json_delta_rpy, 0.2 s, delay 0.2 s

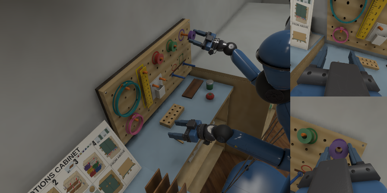R 598 -283 413, 94 16 30, -1 -87 49, 56. L 433 257 227, 96 13 -24, 13 -99 0, 69. Base. Camera 37 819 1016, 53 -56 -64, -80 -57 -17

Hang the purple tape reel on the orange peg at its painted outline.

{"right": {"position": {"x": 12.4, "y": 0.2, "z": 0.0}, "grip": 0.54}}
